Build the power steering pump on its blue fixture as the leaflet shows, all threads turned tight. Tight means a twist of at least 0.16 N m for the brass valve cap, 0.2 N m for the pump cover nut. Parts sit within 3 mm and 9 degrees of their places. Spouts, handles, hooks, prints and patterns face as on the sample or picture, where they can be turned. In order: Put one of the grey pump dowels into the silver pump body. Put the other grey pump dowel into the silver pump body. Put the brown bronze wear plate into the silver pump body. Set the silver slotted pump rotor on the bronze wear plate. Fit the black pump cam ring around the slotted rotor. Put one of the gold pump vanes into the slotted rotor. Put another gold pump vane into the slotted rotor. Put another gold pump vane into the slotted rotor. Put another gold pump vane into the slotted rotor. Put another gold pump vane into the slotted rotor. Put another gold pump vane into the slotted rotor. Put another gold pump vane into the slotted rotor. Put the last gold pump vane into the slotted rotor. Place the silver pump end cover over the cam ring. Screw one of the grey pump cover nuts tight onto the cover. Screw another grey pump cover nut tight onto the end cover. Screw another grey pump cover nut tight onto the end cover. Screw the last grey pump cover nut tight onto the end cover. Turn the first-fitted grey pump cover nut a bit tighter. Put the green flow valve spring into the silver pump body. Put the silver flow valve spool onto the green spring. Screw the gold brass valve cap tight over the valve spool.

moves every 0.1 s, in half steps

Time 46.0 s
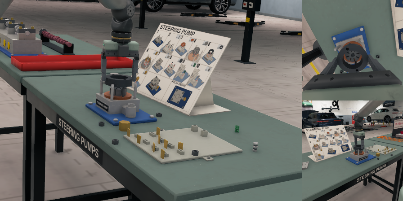C515 R480592652500600500595500530092e423489597

hold
hold
R500494500500506500500
R501492502502512499500
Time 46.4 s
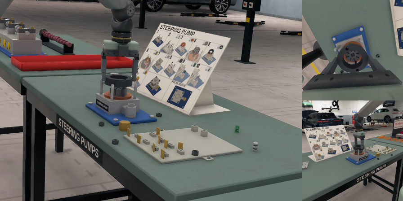C515 R480592652500600500596500529092e422489597

R501492502502512499500
R500492500500510500500
hold
hold
